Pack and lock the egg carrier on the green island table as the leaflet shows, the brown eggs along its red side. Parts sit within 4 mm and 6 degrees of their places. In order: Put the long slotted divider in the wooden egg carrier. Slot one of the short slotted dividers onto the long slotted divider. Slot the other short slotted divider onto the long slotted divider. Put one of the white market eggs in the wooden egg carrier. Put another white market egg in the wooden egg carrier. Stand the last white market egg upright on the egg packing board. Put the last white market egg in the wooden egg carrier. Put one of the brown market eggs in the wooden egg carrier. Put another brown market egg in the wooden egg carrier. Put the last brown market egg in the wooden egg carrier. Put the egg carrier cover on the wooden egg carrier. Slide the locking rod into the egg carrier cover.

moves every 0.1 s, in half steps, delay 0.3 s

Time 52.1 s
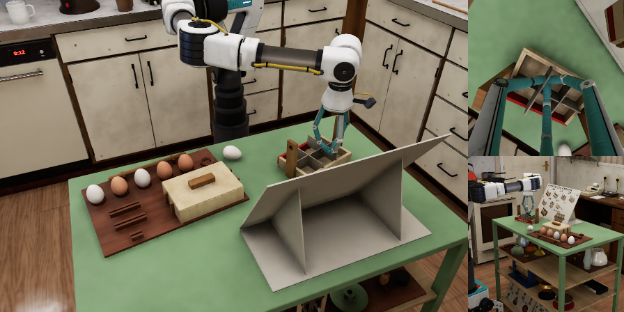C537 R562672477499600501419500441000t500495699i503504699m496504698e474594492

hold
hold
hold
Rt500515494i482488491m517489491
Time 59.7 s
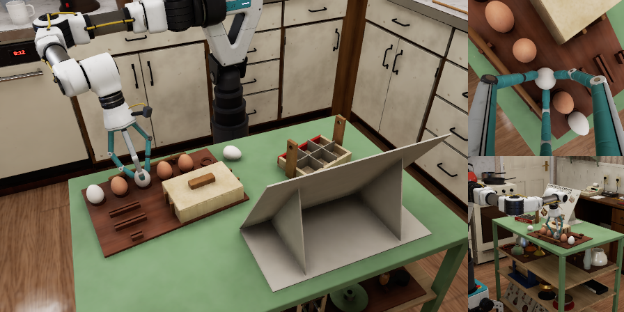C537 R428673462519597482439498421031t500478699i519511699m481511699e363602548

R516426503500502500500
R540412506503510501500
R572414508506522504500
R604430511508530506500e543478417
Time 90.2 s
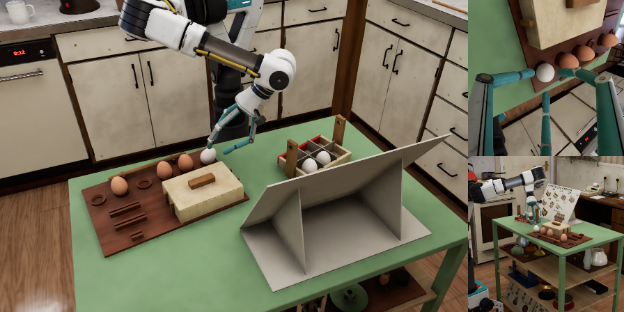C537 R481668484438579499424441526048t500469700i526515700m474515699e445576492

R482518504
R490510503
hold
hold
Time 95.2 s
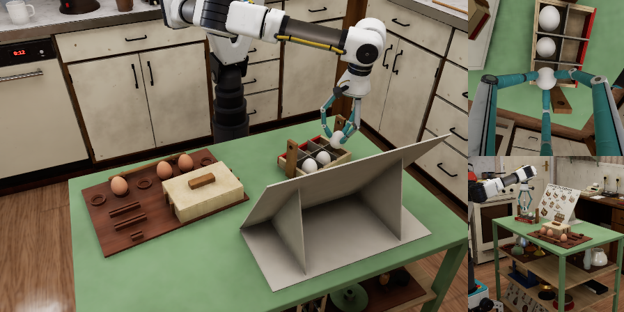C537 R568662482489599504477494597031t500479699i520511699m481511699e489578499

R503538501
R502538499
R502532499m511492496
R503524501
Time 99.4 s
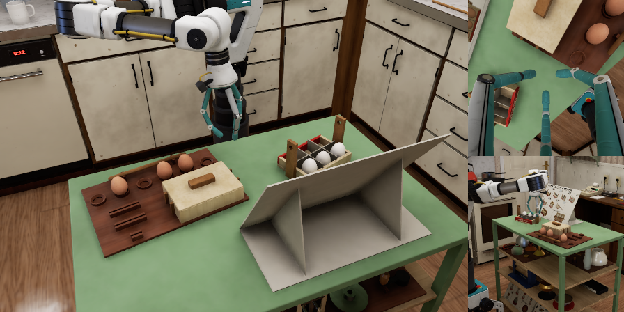C537 R488654479512599490457514589042t500473699i523514700m476513699e394580510

R396526502494492494500
R425530503
R459530503497498499500
R488524502
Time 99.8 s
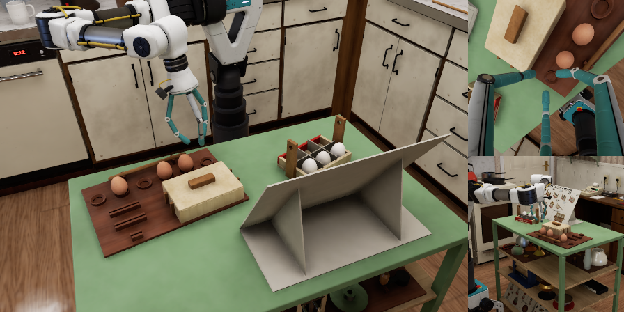C537 R463658478518597485453522585042t500473699i523514700m476513699e370597533

R499514503
hold
hold
hold
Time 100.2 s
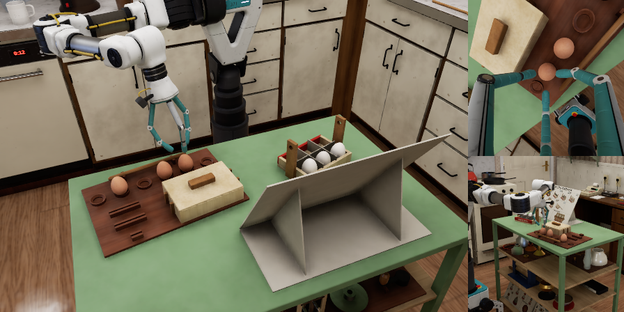C537 R455664478520597484452524584042t500473699i523514700m476513699e367600538

R503506501499500498500
R504514499
R506528498
R509536495499500498500
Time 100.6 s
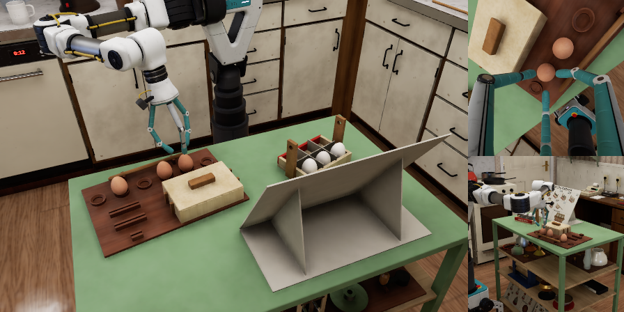C537 R455664478520597484452524584042t500473699i523514700m476513699e367600538

R510536497
R508528498
R504516501
hold
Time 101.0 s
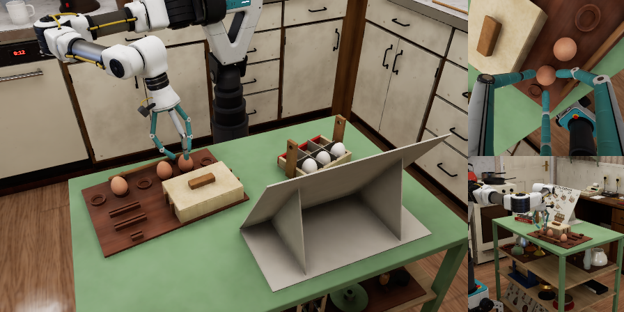C537 R456670477521597484452524584042t500473699i523514700m476513699e367601538

hold
hold
Rt500502500i497498500m502499500
Rt500508500i492495500m507497500
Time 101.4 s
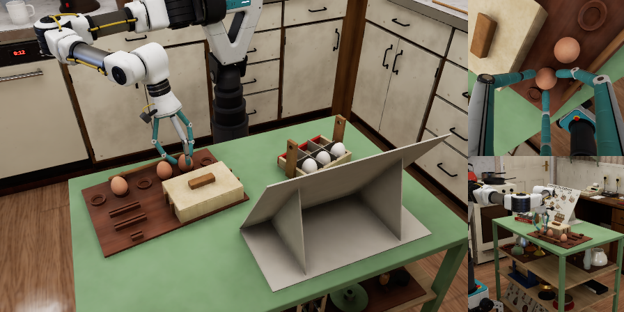C537 R457673477521596484452524584042t500473699i523514700m476513699e368601537

Rt500512500i489494500m510495500
Rt500506500i499499499m504497500
Rt500504498i492495497m506496498
Rt500509496i485490494m513491495
R501496502t500512495i482489493m516490493
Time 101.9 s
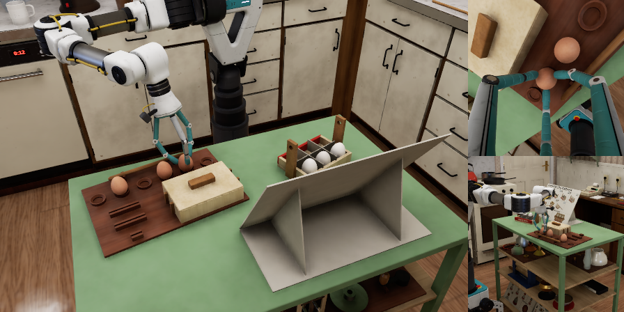C537 R457673477521596484452525584032t500478700i519512701m480512700e368601537

R503486501t500510497i487492495m513493495
R505470503
R514444504500504500500i487492495m512493496
R530426507503512501500i486491495m512492496
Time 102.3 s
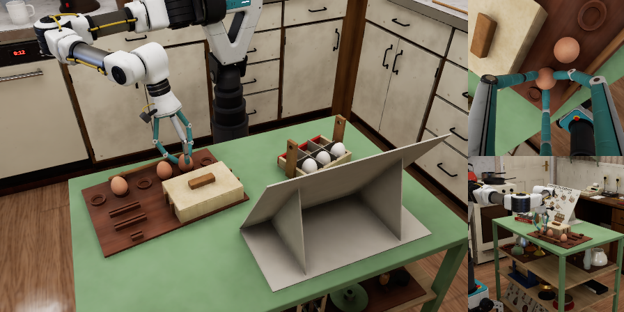C537 R457673477521596484452524584030t500478699i518511699m481511699e368601537

R557434509505524503500t500510497
R583456511505534503500i485491495m513492496
R599478512505542503500t500511497m514492495
R603488513505544503500
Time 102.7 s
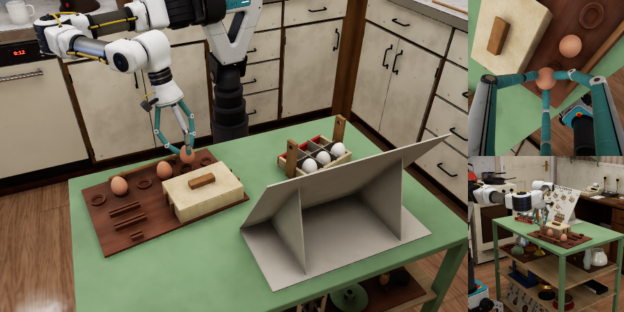C537 R460663477520597484456524587030t500478699i518511699m481511699e369599535

R604492515505544503500t500512497i484490494m515491495
R603494513503544503500t500513496i482488493m517490494
R603494513503544503500
R601494514503546501500
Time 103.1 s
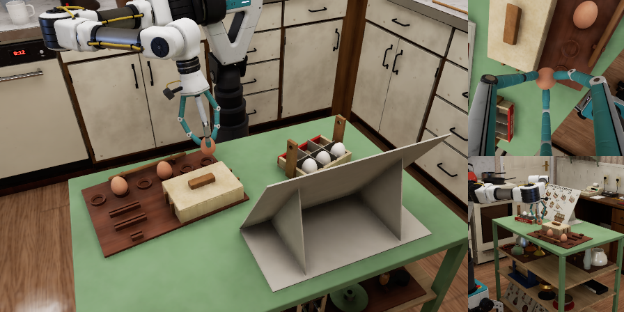C537 R477660479514598483478520596030t500479699i518511699m481511699e380591521

R602494516501546502500e616418448
R602494516501546502500
R601490514499544503500
R601494514498544501500
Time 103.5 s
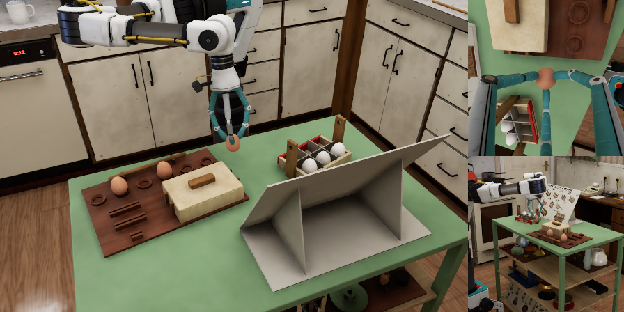C537 R494659481507598482505517598029t500479698i518511699m482511699e399583506

R601496514498544501500
R601494514498544501500e624474479
R602494516496544501500e625480485
R602494516496544501500e628484493
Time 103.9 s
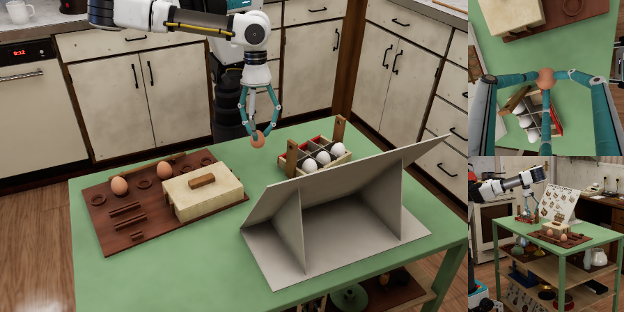C537 R514659483499598480535519592029t500479698i518511699m482511699e428570497

R601496514494544500500
R601496514494544500500
R597500513494542500500
R586506512494538500500
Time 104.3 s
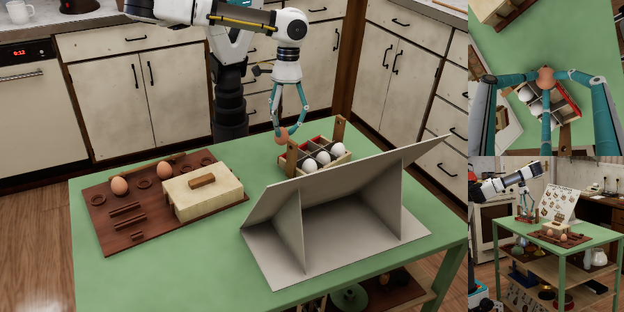C537 R530658485493598480556520580029t500479698i518511699m482511699e446567495

R557516509496526499500
R529524505
R508518504
Rm517489494
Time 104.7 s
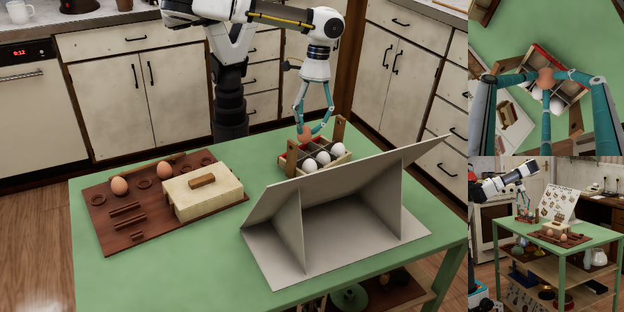C537 R546659487487597479574524563029t500479698i518511699m482511699e467566497

hold
hold
R501498502
hold
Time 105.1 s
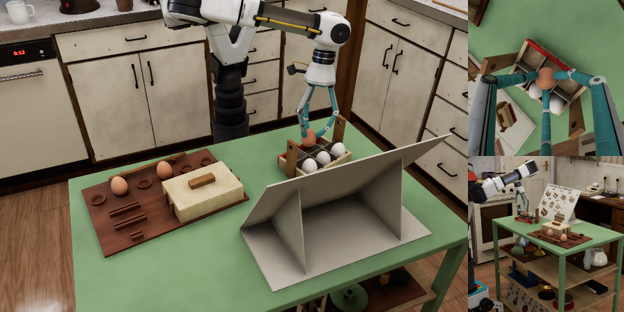C537 R548662487487597479576523560029t500479698i518511699m482511699e472568497

R501504502
R501512502499500498500
R499528504499498496500
R497538505500498494500
R496538506500498494500
R497532503
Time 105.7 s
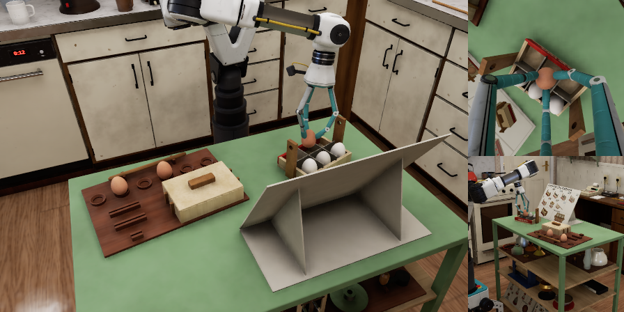C537 R548663487488597479576523560029t500479698i518511699m482511699e471569496

R499522504
R500516506
R501508504
hold
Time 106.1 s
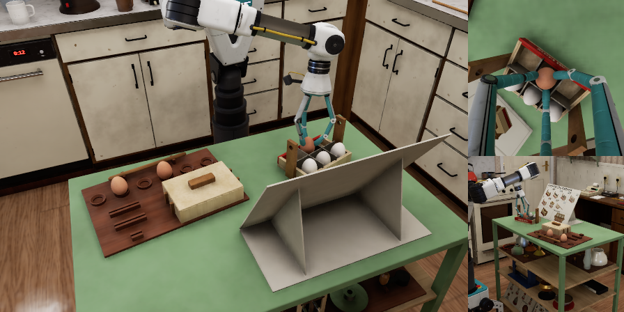C537 R548670487491597478576521561029t500479698i518511699m482511699e470572495

hold
R501498504
hold
Rt500510498i486491495m513491495
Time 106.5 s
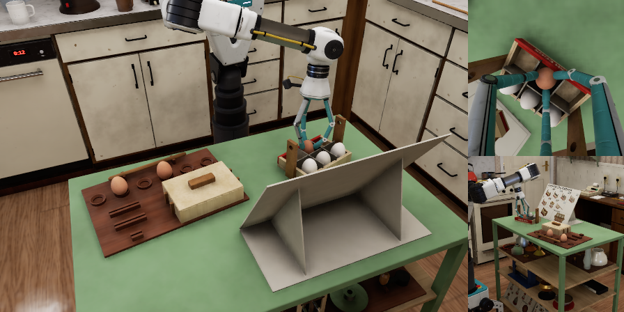C537 R548672487491597478576521561029t500479698i518511699m482511699e470573495

Rt500503500i495497499m504497499
Rt500499500i501500500m500501500
Ri501501500m499501500
R501498502t500499500i501501500m499501500
Rt500498500i501501500m498501500
hold
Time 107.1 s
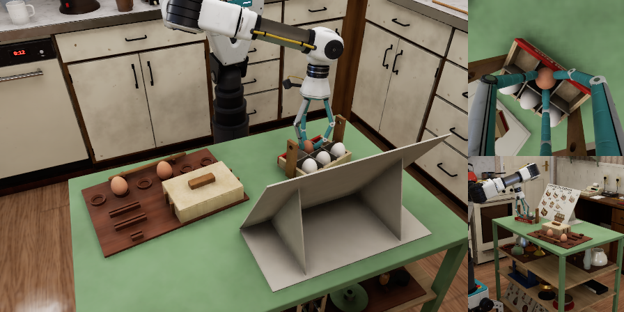C537 R548672487491597478576521561032t500477699i519511700m481511699e470573495

Ri502501500
R501496502i503501500m499500500
R501486502t500499500
R499472503
R485448500500498500500m499501500e476472504
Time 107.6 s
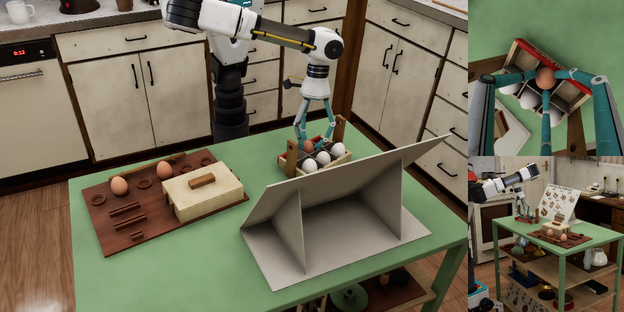C537 R548672487491597478576520561037t500475699i521512700m478513699e470573495

R465434496502496499500e449464504
R427442490504492499500
R396464483506488498500
R378484478508486498500
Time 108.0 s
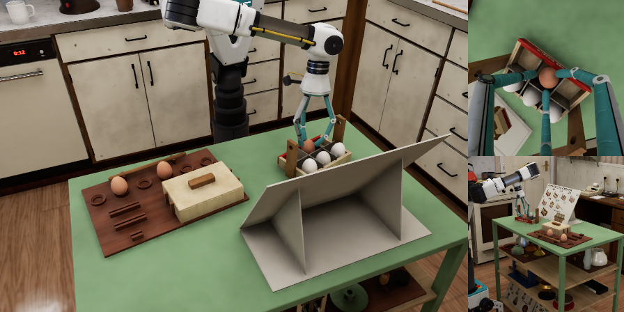C537 R547668487491597478576520562039t500474699i523513700m478513699e468571495

R371492478510486497500
R372494480508486498500
R370496481508484499500e356520523
R372496480508484499500
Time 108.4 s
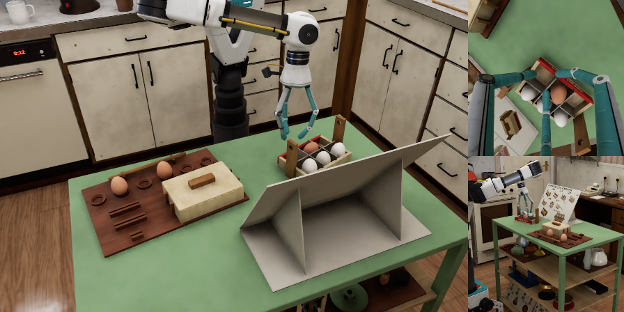C537 R531661484494598481572517567040t500474699i523513700m477514699e449567495

R372496480508484498500
R372496480508486498500
R372496480508486498500
R372494480506484498500e380542564
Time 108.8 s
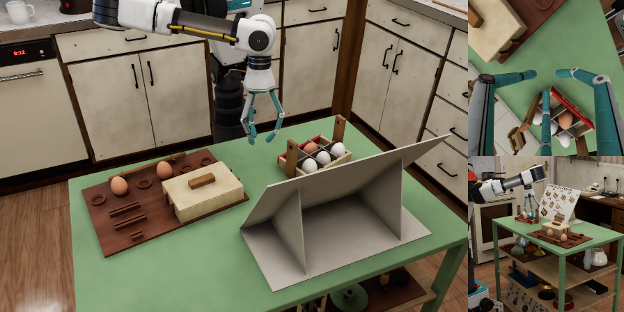C537 R508660480498599485565512575040t500474699i523513700m477514699e422571498

R371494478506484498500e385548568
R371494478506484498500e394548574
R369496479508486498500
R369498479505486496500
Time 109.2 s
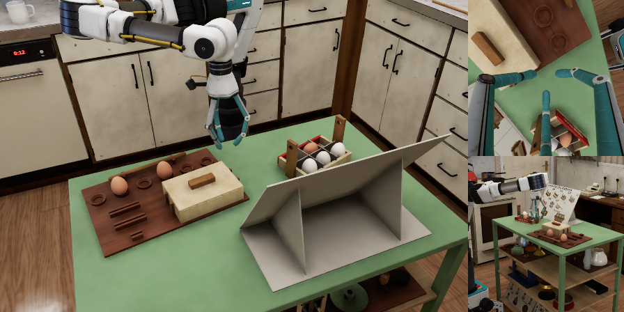C537 R482660476502599490557507582040t500474699i523513700m477514699e393581511

R374498480505486496500
R385502482505486496500
R405510486504488499500
R441520492502492499500
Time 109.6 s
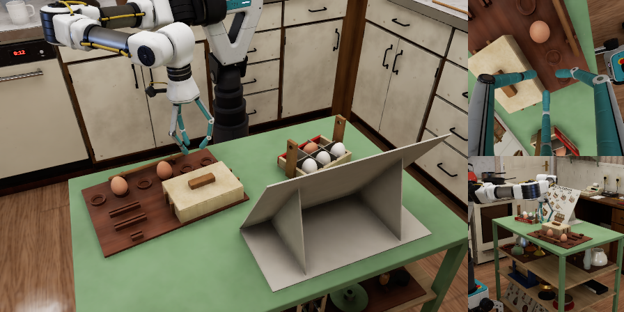C537 R461660472505600494551502586040t500474699i523513700m477514699e380588521

R472524498
R494518502
R501508502
hold
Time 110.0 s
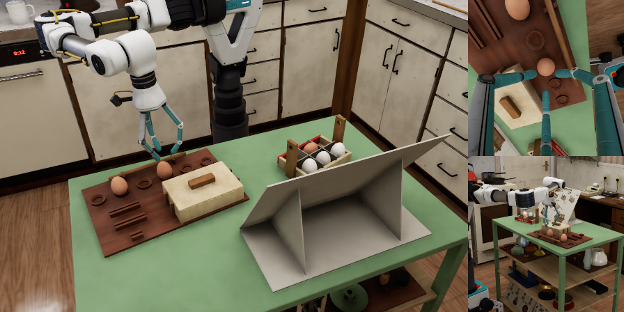C537 R443662469508600497544499590040t500474699i523513700m477514699e372596531

hold
R501504502499500498500t500496501i503502500m497501501
R500512500501500496500
R500528500500500494500m498501500
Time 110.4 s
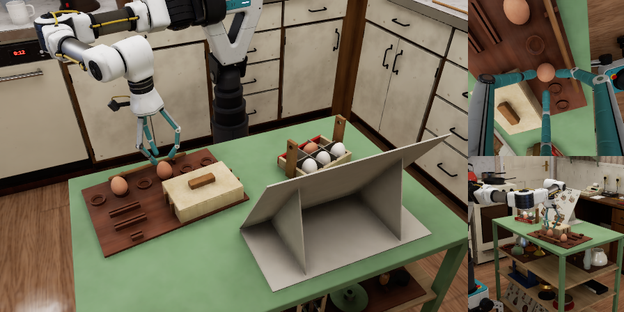C537 R442664469508600497543499590040t500474699i523513700m477514699e371597531

R503538501
R505540503
R505530503
R503518503
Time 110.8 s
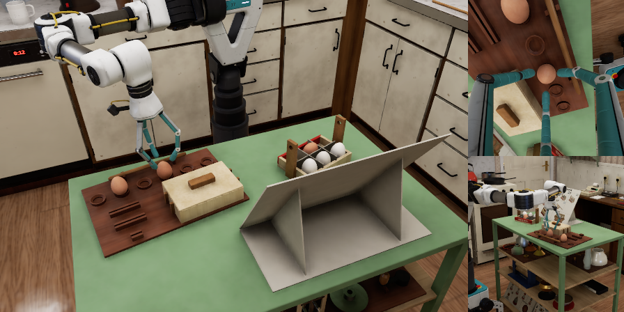C537 R442668469510599498543498590047t500470700i526515700m474515700e371597532

hold
hold
hold
Rt500504500i497498500m502499500
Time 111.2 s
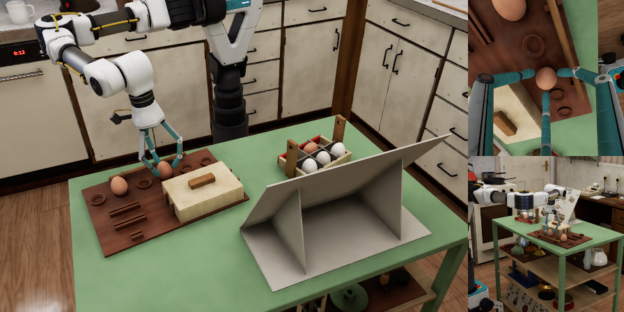C537 R443673469511599498543497590047t500470700i526515700m474515700e371598532

Rt500510500i492496500m507496500
Rt500513500i489494500m510494500
Rt500507500i489494500m510494500
Rt500504498i495496498m505497498
Rt500510496i488492494m512494495
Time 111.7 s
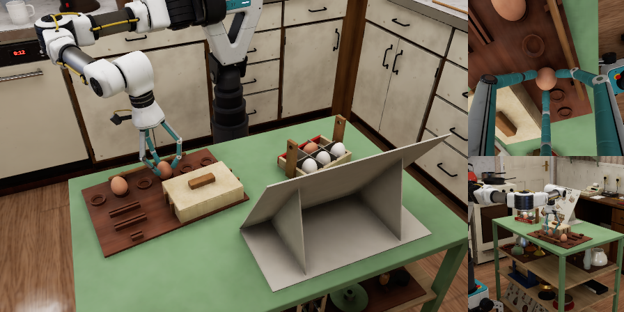C537 R443673469511599497543498590035t500477700i521512700m479512700e371598532

Rt500516494i481489491m519490492
Ri479488492m519489493
R501494502
R501486502
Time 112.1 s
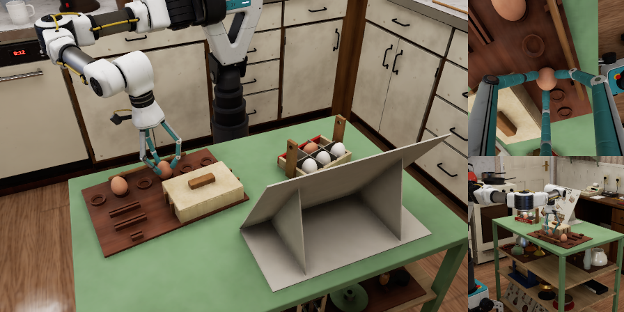C537 R443673469511599498543498590032t500479699i520512700m480512699e371598532

R503470503m519490493
R511446503500496500500
R523426505498488501500
R546426506498476501500e519472473
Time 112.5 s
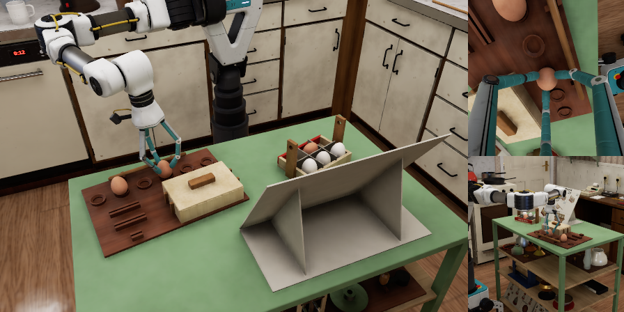C537 R443672469511599498543497590031t500480699i520512699m480511699e371598532

R566440510496466501500e528464464
R579458510496460501500
R583470511494456502500
R583476511494456502500
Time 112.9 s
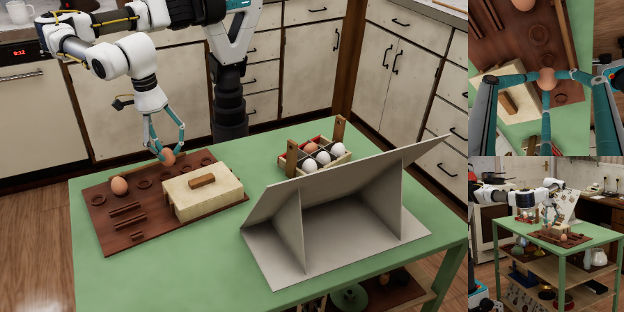C537 R448661469511599498535498594031t500480699i520512699m480512699e372596530

R585478510494456500500
R585478510496456499500e548464459
R585478510496456499500e548460461
R583476511494456502500
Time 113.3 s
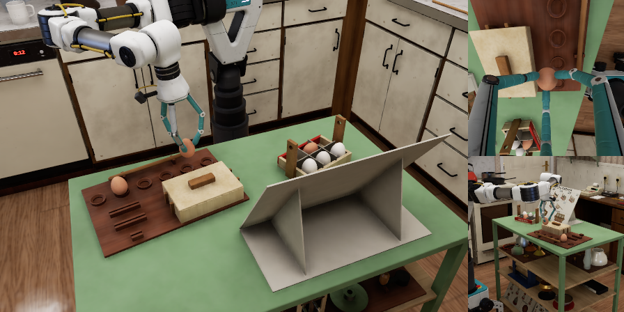C537 R463656471510599497509502600031t500480699i520512699m480512699e380589522

R583476511494456500500i480487492m520491493
R584476513496456499500
R585478510496456499500
R585478510494456502500
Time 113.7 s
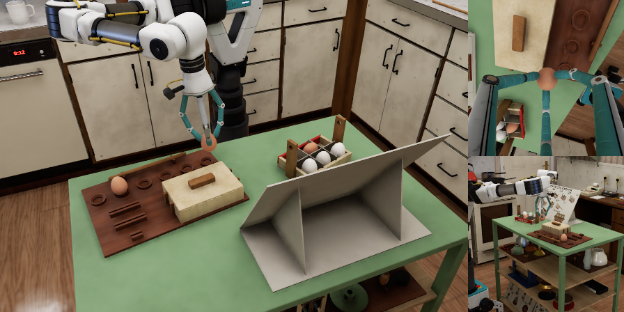C537 R478652472510599497481505598031t500480699i520512699m480512699e389582514

R585478510494456502500
R583478511494454500500e566474470
R583478511494456500500e565476473
R583478511494456500500
